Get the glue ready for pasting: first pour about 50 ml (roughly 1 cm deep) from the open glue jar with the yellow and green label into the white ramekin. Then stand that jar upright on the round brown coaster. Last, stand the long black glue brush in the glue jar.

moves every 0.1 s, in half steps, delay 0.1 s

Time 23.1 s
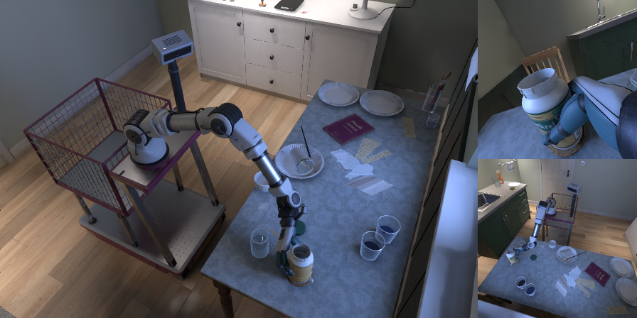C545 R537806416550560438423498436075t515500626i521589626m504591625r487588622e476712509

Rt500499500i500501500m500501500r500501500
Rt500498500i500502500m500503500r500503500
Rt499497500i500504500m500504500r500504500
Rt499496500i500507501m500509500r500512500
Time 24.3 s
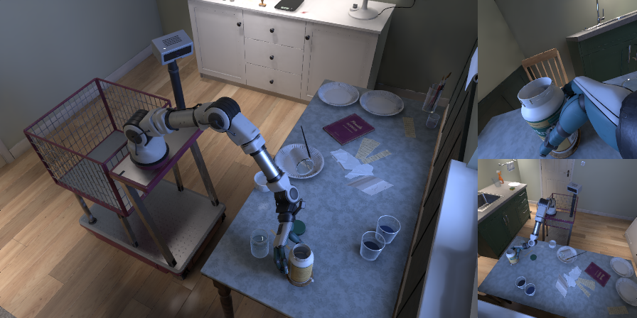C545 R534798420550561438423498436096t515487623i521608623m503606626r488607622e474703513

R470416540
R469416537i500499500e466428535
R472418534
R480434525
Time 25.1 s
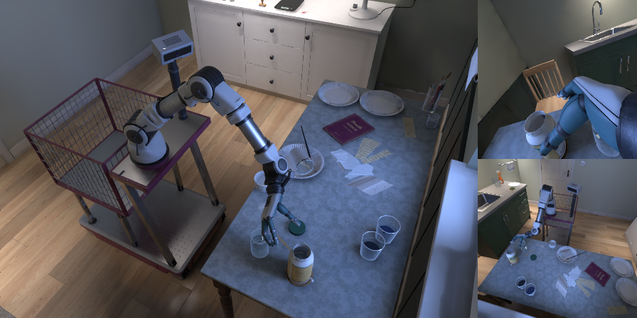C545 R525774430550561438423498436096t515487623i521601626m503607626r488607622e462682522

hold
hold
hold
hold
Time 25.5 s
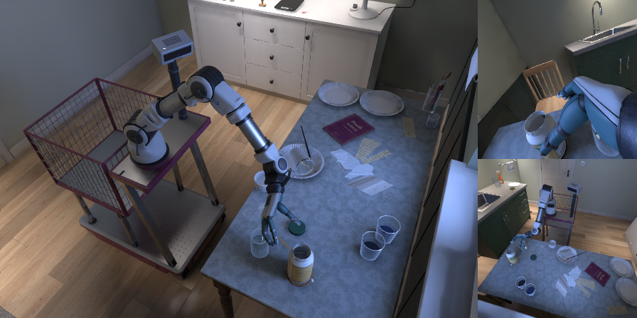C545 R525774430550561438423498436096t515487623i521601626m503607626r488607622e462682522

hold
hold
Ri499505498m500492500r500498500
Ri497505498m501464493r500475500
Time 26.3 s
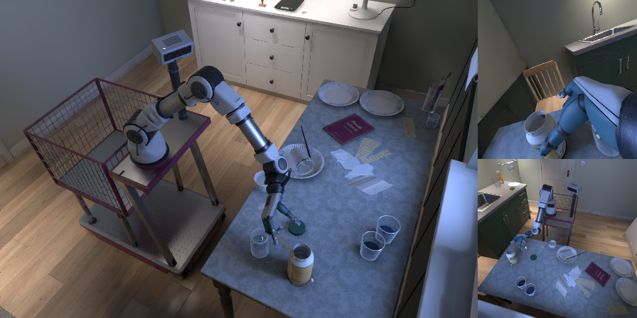C545 R525774430550561438423498436071t515487623i516602625m506545585r489541584e462682522

Rm500498493r501498486
Rm500499494r500500495
R499496504t500507501i499493500
R501498516499494502500t500512501i499489500m500500497
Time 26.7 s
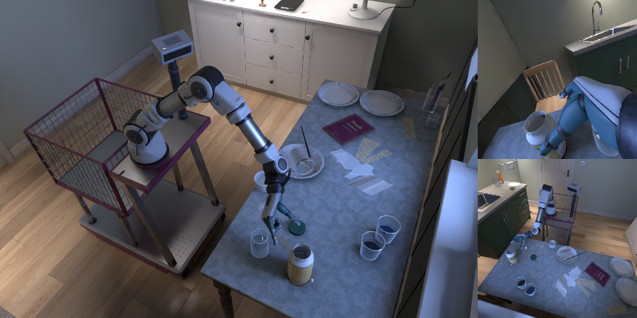C545 R525774430550561438423498436070t515488623i516602625m506543576r490540568e462682522

R503498531497486505500t500514501i500489500
R505496552493478507500t500512497i500489491r500500499
R507496566491472509500t500512491i501488483
R511496576492468511500t501513483i501489483
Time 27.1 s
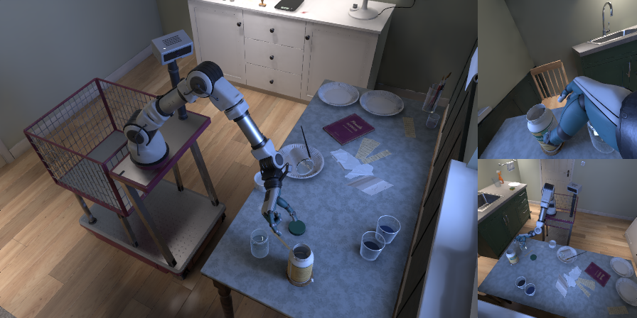C545 R527774441556561444435491425041t515506621i515582618m506543574r490540566e461678528

R511496576492468511500t500510485i501491490
R511498578490466510500t501511490i501490497
R511496578489466512500t500511497i501490500
R512496581489466512500t501511499i500495500
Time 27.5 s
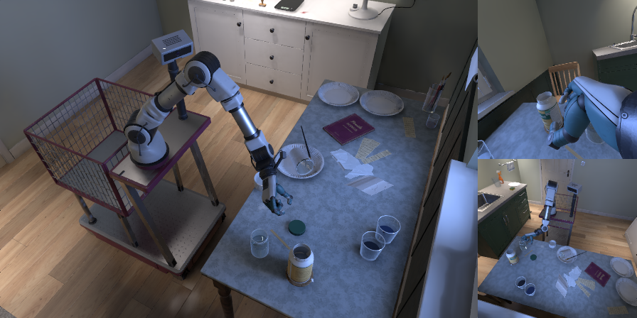C545 R530774458563563454456480412021t516520607i517570608m506543574r490540566e459674536

R512496581492466511500t500502500i500496500
R513496580492466511500i500498500
R511496576489466512500t500498500
R511496578489464512500t501503500
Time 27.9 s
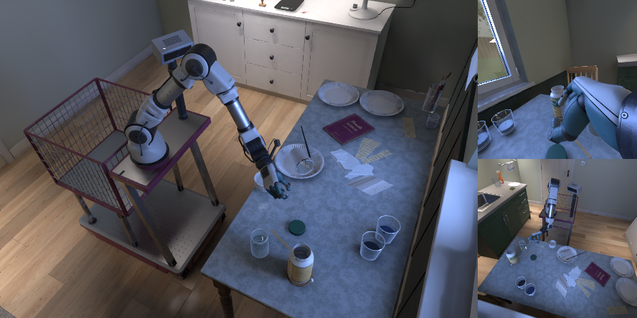C545 R533774473567565465479472406017t516523607i517567608m506543574r490540566e456671540

R512496577492466511500t500501500i500499500
R513496580492466511500t501503499i501496499m500500499r500500499
R514496578490466510500t500501500i500499500m500501500r500501500
R514498578490466510500t500503499i500498499m500500499r500500499
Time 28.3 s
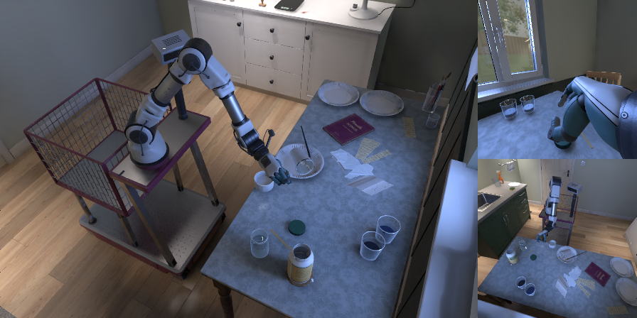C545 R535774491568570478507465407013t517526606i518565607m506543574r490540565e453668545

R512498577492466511500t500501500i499502500m500500501r500500501
R512500581491466513500i500502500
R513504582491466513500
R515508586492466511500
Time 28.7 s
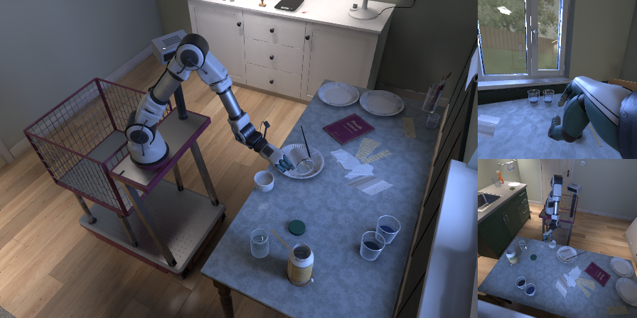C545 R539775509566575490533460414012t517527606i517566607m506543574r490540566e451666548

R516510589492466511500
R516514589490466510500
R518516590490464510500
R518520593492464511500
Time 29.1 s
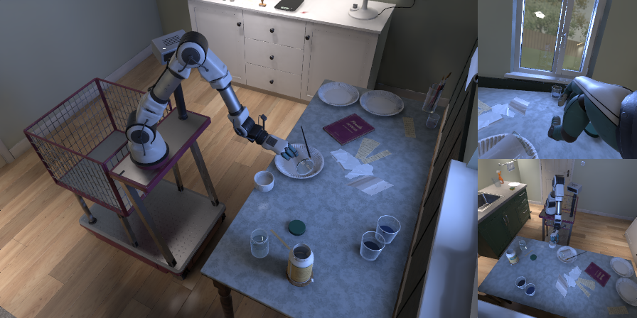C545 R542779528560580501557458429013t517527606i518567608m506543575r490540566e450666552

R517522595492466511500
R517522595492466511500
R517522597491466513500
R517522595489466512500
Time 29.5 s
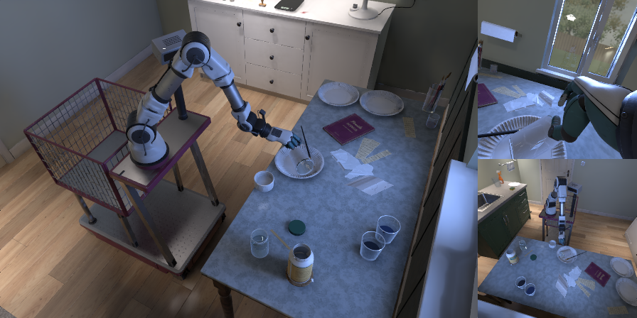C545 R546784549551586510577460450013t517527606i518567608m506543575r490540566e453668556

R517522595490466510500
R518522593492466511500
R517524597492466511500
R517530595492466511500
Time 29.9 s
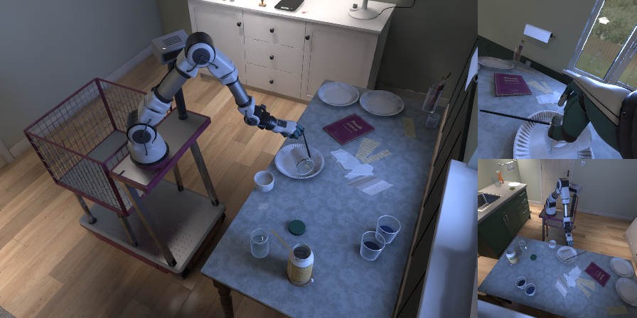C545 R550791573538591515591466477013t517527606i518567608m506543575r490540566e457672562

R517536595492466511500
R515546584493472510500
R513550572494476508500
R509542553495482507500
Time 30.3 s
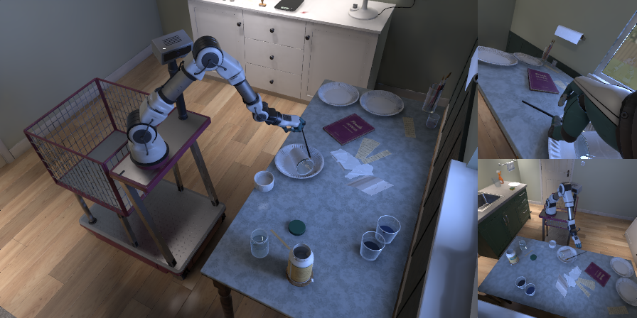C545 R553800590528594517596472498013t517527606i518567608m506543575r490540566e462678565

R506528533498488503500
R500512517
hold
hold
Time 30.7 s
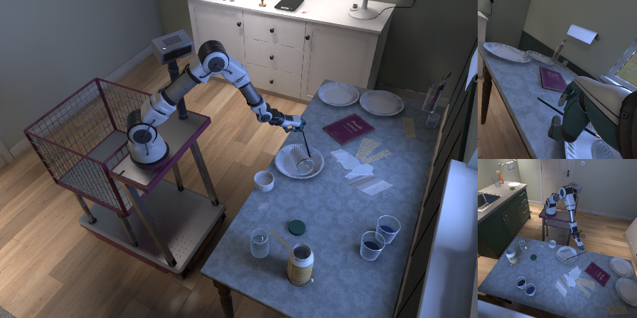C545 R554806596524595517596474505013t517527606i518567608m506543575r490540566e466683567

R498498499
hold
hold
R498498499
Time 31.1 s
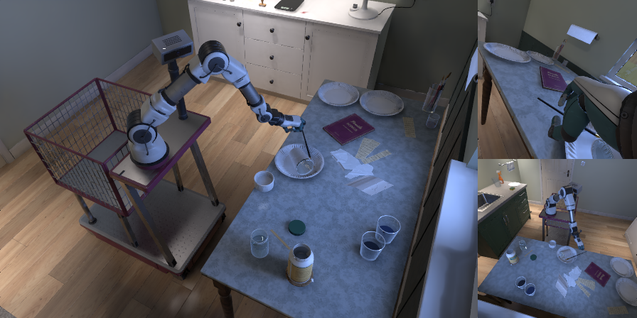C545 R554806596524595518596474505013t517527606i518567608m506543575r490540566e466683567

R497498498
hold
hold
R500498500t500501500i500499500
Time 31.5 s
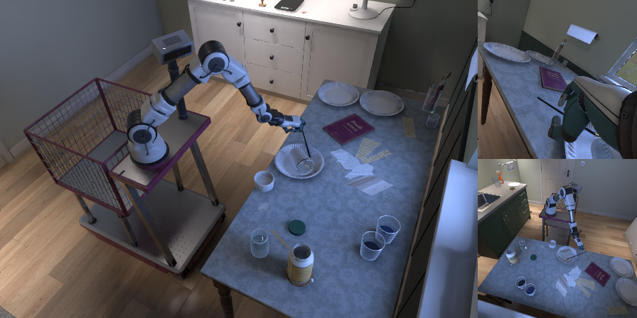C545 R554806596524595518596474505013t517527606i518567608m506543575r490540566e466683567

R501498498501500496500t500502500i500498500m500500499r500500499
R505502496501502488500t501506498i501495498m500500497r500500498e506510509
R512506494501504481500t500502499i500498499m500500499r500500499e512520514
R516508494503504475500t501505498i501495498m500500498r500500498e519530511
